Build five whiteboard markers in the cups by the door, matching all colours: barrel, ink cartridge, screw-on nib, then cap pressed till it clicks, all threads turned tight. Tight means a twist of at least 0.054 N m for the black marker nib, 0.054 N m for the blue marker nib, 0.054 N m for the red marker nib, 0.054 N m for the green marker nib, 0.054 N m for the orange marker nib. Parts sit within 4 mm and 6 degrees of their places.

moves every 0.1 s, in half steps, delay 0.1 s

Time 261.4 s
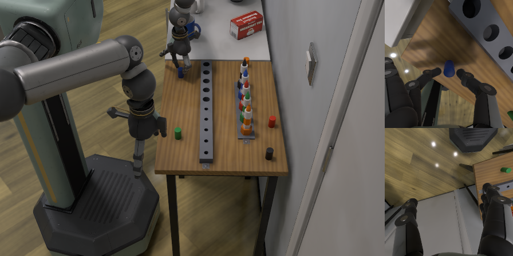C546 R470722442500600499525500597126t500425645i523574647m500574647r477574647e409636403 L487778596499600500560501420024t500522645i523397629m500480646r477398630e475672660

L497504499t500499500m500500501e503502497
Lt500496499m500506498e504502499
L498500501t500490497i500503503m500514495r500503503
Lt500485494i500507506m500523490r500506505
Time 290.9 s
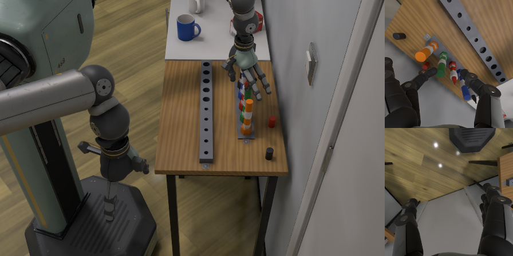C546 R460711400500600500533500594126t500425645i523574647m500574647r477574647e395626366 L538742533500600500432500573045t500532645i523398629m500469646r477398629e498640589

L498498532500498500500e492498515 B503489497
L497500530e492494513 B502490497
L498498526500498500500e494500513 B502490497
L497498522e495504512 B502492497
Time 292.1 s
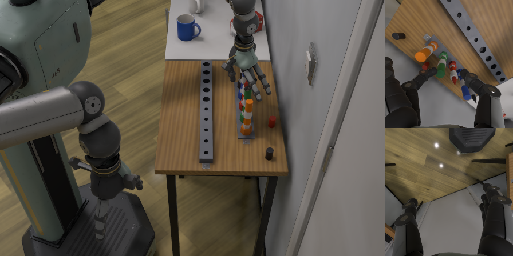C546 R457711391500600499535500594126t500425645i523574647m500574647r477574647e392626358 L538742533500600500432500573045t500532645i523398629m500469646r477398629e495640586

L498452501501508497500
L497428499503512495500
L498412501504516494500
L500398500504518494500e482448491
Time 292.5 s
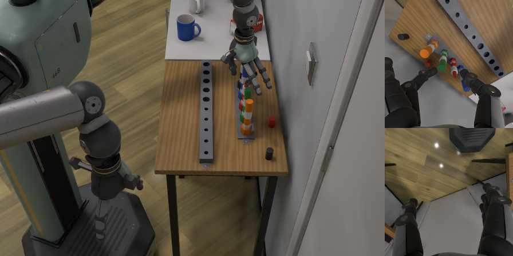C546 R457711391500600499535500594126t500425645i523574647m500574647r477574647e392626358 L539730533503600502437500578045t500532645i523398629m500469646r477398629e493633587

L506390498504520494500e481442487
L513392496504520494500e481436475
L527404493504520494500e484436463
L558450490504520494500e505462446
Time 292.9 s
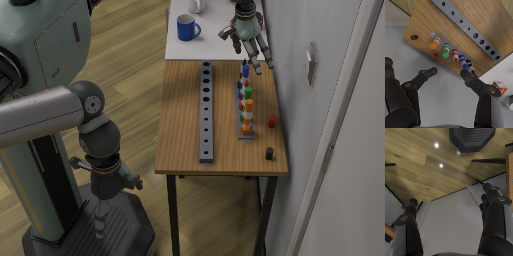C546 R457711391500600499535500594126t500425645i523574647m500574647r477574647e392626358 L541707533508600504450501586045t500532645i523398629m500469646r477398629e488620584

L584506485504520494500e530500438
L583554484504520492500e542532447
L570580488503520491500
L550596492503520491500e537560479
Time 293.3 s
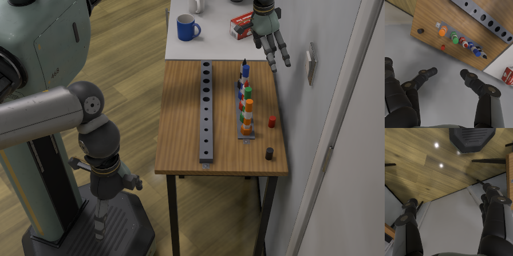C546 R457712391500600500535500594126t500425645i523574647m500574647r477574647e392626358 L558711529513599505464500593045t500532645i523398629m500469646r477398629e495624573

L534602495501520491500e535574493
L524606496501520491500e530582503
L520610498501520491500e525582505
L514612498501520489500e520582508
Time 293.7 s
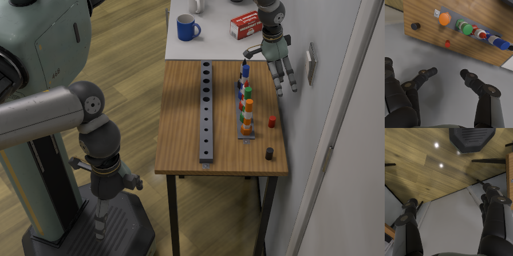C546 R457711391501600499535500594126t500425645i523574647m500574647r477574647e392626358 L566733528519598505478499598045t500532645i523398629m500469646r477398629e501640572

L510612499499520490500e515580508
L506610500499520492500e511582507
L503606501499520492500
L498588501499518492500
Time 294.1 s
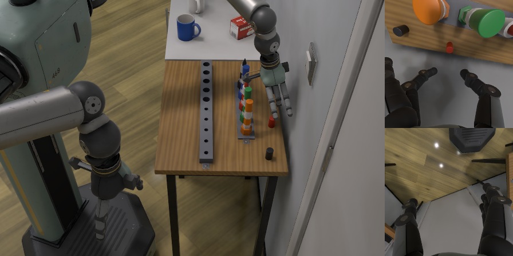C546 R457711391500600499535500594126t500425645i523574647m500574647r477574647e392626358 L569755527525597503491500600045t500532645i523398629m500469646r477398629e503653574

L498566501500514494500
L498540501499508496500
L498520501
L498506501
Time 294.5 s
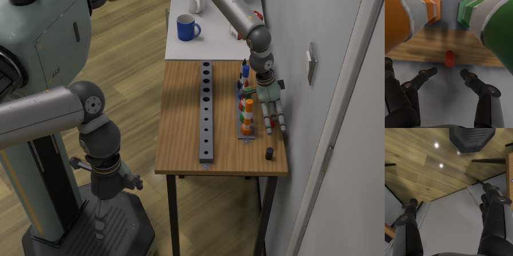C546 R457711391500600500535500594126t500425645i523574647m500574647r477574647e392626358 L569771527529596500502500600045t500532645i523398629m500469646r477398629e504662574

L498500501
hold
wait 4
L497508503t500497500m500503500
L497520503t500494500m500506500
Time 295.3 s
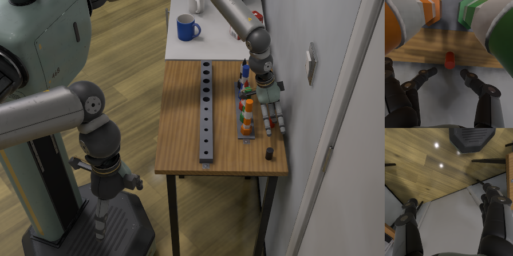C546 R457711391500600499535500594126t500425645i523574647m500574647r477574647e392626358 L569771527529596499502500600045t500532645i523398629m500469646r477398629e504663574

L497526503t500490500m500510500
L496526501t500489500m500511500
L498518501t500489500m500511500
L498512501t500497500i500501501m500505499r500501501
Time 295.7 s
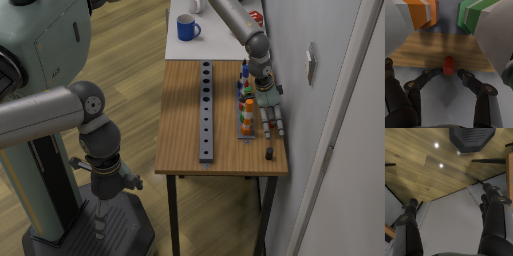C546 R457711391500600499535500594126t500425645i523574647m500574647r477574647e392626358 L569777528529596500502500600027t500523645i523398629m500479646r477398629e504666573

Li500499500m500500501r500499500
Lt500497499i500500501m500505498r500501501
Lt500491497i500504503m500513495r500504503
Lt500485495i500506505m500522491r500506505
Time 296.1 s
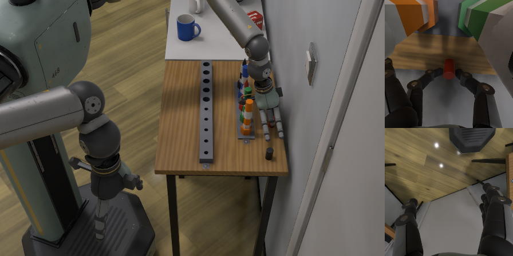C546 R457711391500600499535500594126t500425645i523574647m500574647r477574647e392626358 L569778528529596499502500600022t500521645i523397628m500481646r477397629e504667573

Li500509507r500506505
Lt500486495i500506505r500506505
Li500504503r500506505
L498498501i500502501r500507505
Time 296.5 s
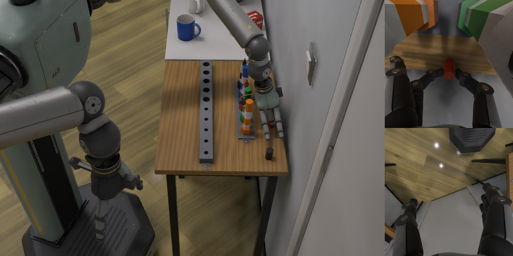C546 R457711391500600499535500594126t500425645i523574647m500574647r477574647e392626358 L569778528529596499502500600017t500519644i523409639m500484645r477405635e504667573

Lm500520492r500507504
L497498499r500507504
Li500498499r500507504
Lr500507504
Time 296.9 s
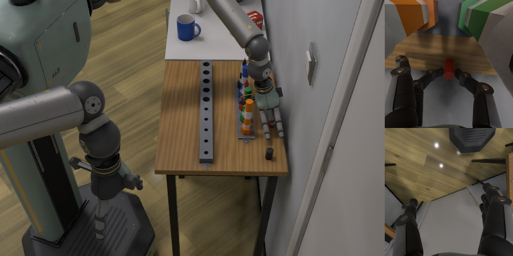C546 R457711391500600499535500594126t500425645i523574647m500574647r477574647e392626358 L569778528529596499502500600017t500519644i523415643m500484646r477413640e504667572

Lr500507504
hold
L498488501r500504502
L498470501
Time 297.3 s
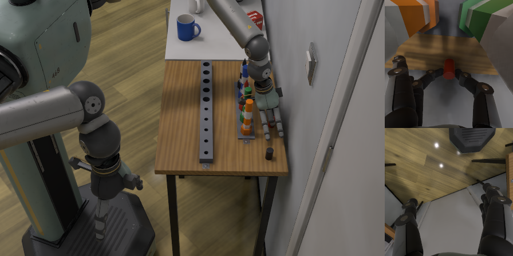C546 R457711391500600499535500594126t500425645i523574647m500574647r477574647e392626358 L568778528529596499502500600017t500519644i523412640m500484646r477420644e504666573

L498448501e500470506
L497430503e497458509
L496416506500508500500
L494406506500520500500
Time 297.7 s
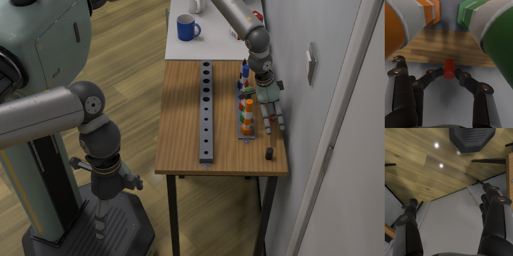C546 R457711391500600500535500594126t500425645i523574647m500574647r477574647e392626358 L568766528529596499502500600017t500519644i523411640m500484646r477421645e503658577

L489404510500538500500
L483404518500562500500
L470420531500576500500
L453446545500580500500
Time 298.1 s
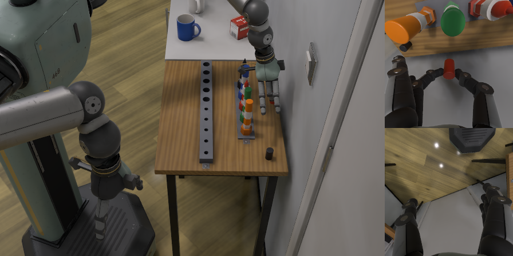C546 R457711391500600500535500594126t500425645i523574647m500574647r477574647e392626358 L566746530528595489537500593017t500519644i523411640m500484646r477421645e495649590

L439468558500582500500
L431486565500582500500
L436496561500576500500e454526559
L450500546501560502500
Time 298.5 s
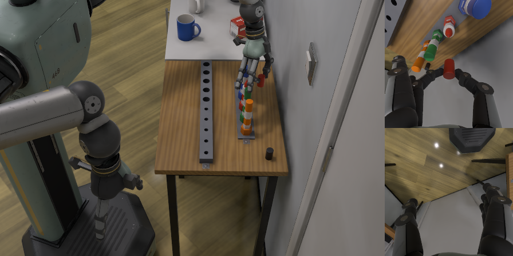C546 R457711391500600500535500594126t500425645i523574647m500574647r477574647e392626358 L552740543517595475584500555017t500519644i523411640m500484646r477421645e483651607

L466500530501540502500
L478498518500524500500
L488498508500510500500
hold
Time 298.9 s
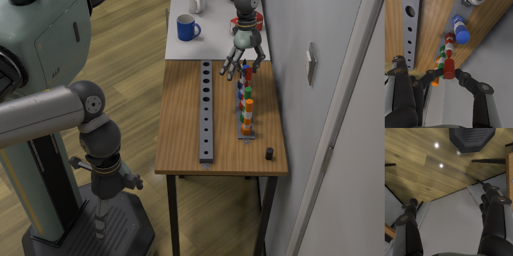C546 R457711391500600499535500594126t500425645i523574647m500574647r477574647e392626358 L546740549509595471595500530017t500519644i523411640m500484646r477421645e480652611

L498498501
hold
hold
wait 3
L498504501498502501500
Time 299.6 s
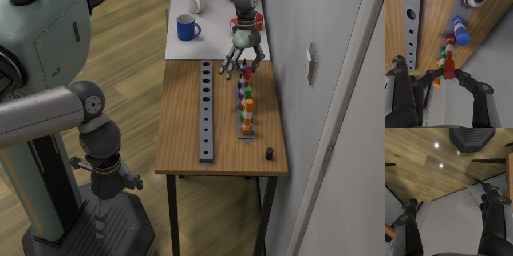C546 R457711391500600499535500594126t500425645i523574647m500574647r477574647e392626358 L546740549509595472595500530017t500519644i523411640m500484646r477421645e480652611

L498514501
L498524501498500501500
L498530501
L498532501497500499500
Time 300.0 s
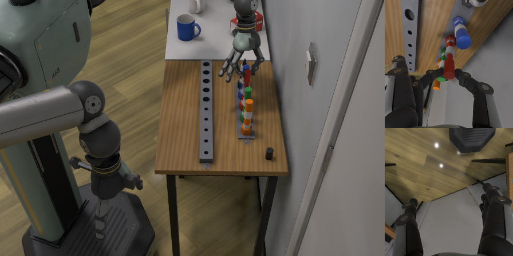C546 R457711391500600499535500594126t500425645i523574647m500574647r477574647e392626358 L546745549508595470595501530017t500519644i523411640m500484646r477421645e481654610

L498526501
L498520501
L498514501
hold
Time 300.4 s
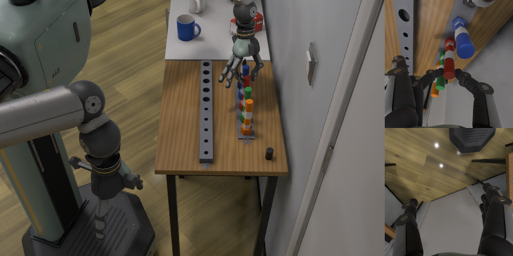C546 R457711391500600499535500594126t500425645i523574647m500574647r477574647e392626358 L546750549509595469596501530017t500519644i523411640m500484646r477421645e481655610

hold
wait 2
Lt500493498m500510497
L496500501t500501500m500501500
Lm500499500
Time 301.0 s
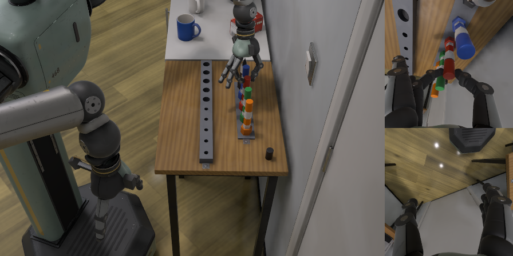C546 R457711391500600499535500594126t500425645i523574647m500574647r477574647e392626358 L546750549509595469595501530018t500519644i523411640m500483646r477421645e481655610

L498500501t500501500
L498498501t500501500
L497496499t500501500m500499500
L497494499t500505500i500499499m500495500r500498499
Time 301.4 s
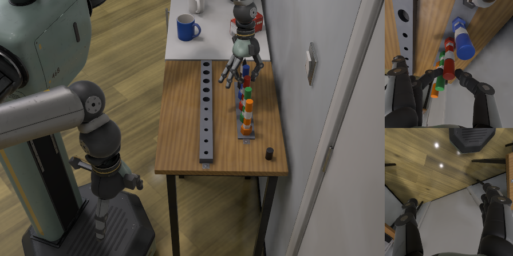C546 R457711391500600499535500594126t500425645i523574647m500574647r477574647e392626358 L546750549508595469595501530022t500521644i523411640m500481646r477421645e481655610

L497492499t500510500i500493495m500489500r500488493
L498476501t500511500i500491493m500488500r500484491
L497458499i500492494m500491500r500484490
L503444482503500501500r500487491
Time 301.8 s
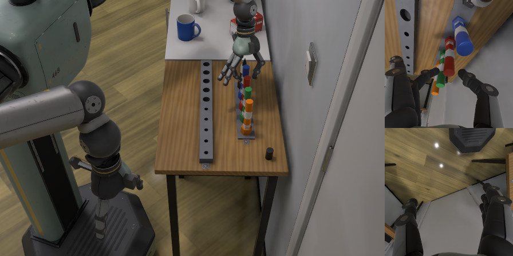C546 R457711391500600499535500594126t500425645i523574647m500574647r477574647e392626358 L546745549509595469596501530042t500530645i523407637m500470646r477407637e480654611

L509442461507500502500i500496497r500491493
L518460433509500503500i500490492r500494495
L525484410511500503500r500497497
L527500401512500505500r500498498
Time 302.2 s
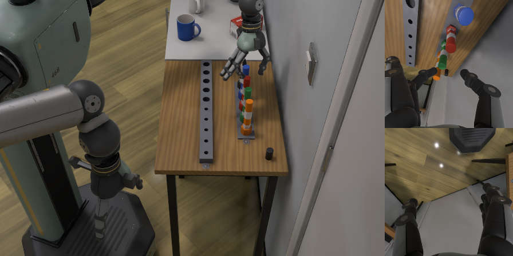C546 R457711391500600499535500594126t500425645i523574647m500574647r477574647e392626358 L550737536507597475595501530046t500533645i523401632m500469646r477400631e489649600

L525508402511500503500r500497497
L525514403511500503500r500497497
L524520406511500503500r500496496
L525528410511500501500e543506379
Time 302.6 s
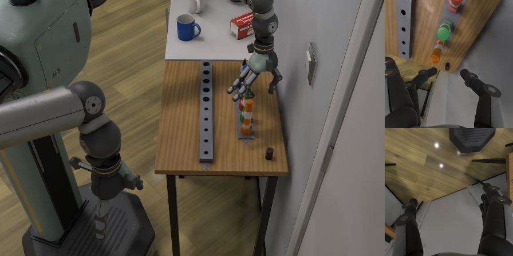C546 R457711391500600499535500594126t500425645i523574647m500574647r477574647e392626358 L556741515504599484595501530046t500533645i523399630m500469646r477400632e502648576

L524540412511500501500r500496496e534514378
L522554419511500503500
L520566431509500503500
L514578445509500501500
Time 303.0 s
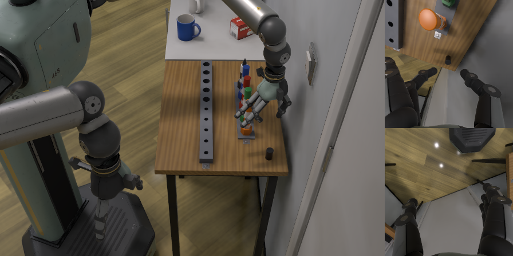C546 R457711391500600499535500594126t500425645i523574647m500574647r477574647e392626358 L561753497501600492595501530046t500533645i523399630m500469646r477400632e508654549

L510584461511500501500
L505576477509500501500
L501558489506500500500
L500534500504500499500
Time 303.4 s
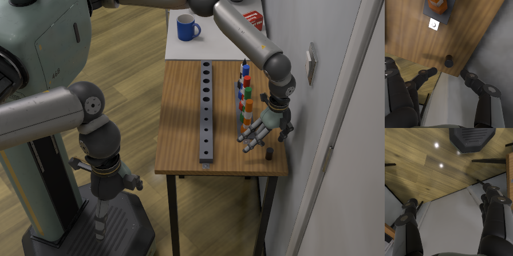C546 R457712391500600500535500594126t500425645i523574647m500574647r477574647e392626358 L563769491500600499595501530046t500533645i523399630m500469646r477400632e506666532

L499518503
hold
L497500503500500500500
hold
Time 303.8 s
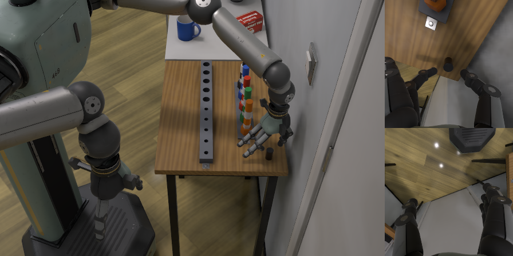C546 R457711391500600500535500594126t500425645i523574647m500574647r477574647e392626358 L563771491500600500595500530046t500533645i523399630m500469646r477400632e506668530

hold
L498498501
hold
hold
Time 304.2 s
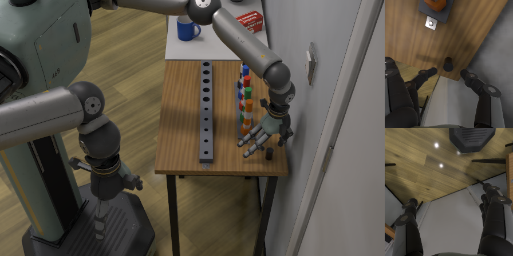C546 R457711391500600500535500594126t500425645i523574647m500574647r477574647e392626358 L563771490500600500595500530046t500533645i523399630m500469646r477400632e506668530

hold
hold
L497498503
L496498506
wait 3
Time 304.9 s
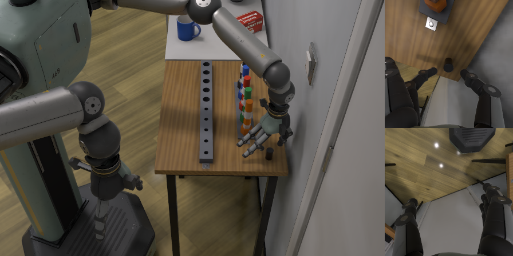C546 R457711391500600500535500594126t500425645i523574647m500574647r477574647e392626358 L563771491500600500595500530046t500533645i523399630m500469646r477400632e506668530

L496510501t500497500m500503500r500497497
L494520502t500494500m500506500
L494526502t500490500m500509500
L497524503t500489500m500511500
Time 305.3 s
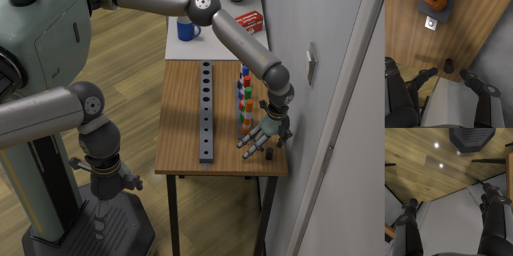C546 R457711391500600500535500594126t500425645i523574647m500574647r477574647e392626358 L562774491500600500595500530040t500530645i523399630m500472646r477401632e506670529

L497518503t500489500m500511500
L497512503t500498500i500499499m500503500r500497497
Lt500493498i500501501m500510497r500499499
Lt500498499i500499499m500504499r500497497
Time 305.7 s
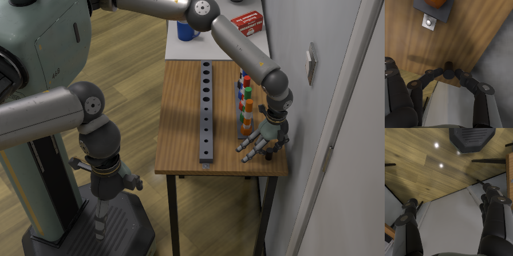C546 R457711391500600500535500594126t500425645i523574647m500574647r477574647e392626358 L562778491500600500595500530022t500521645i523399630m500481646r477401633e505673528

Lt500492498i500501501m500512497r500498498
Lt500487496i500504503m500518493r500501501
Lt500486495i500507506m500521491r500504503
Lt500486495i500507506r500505504
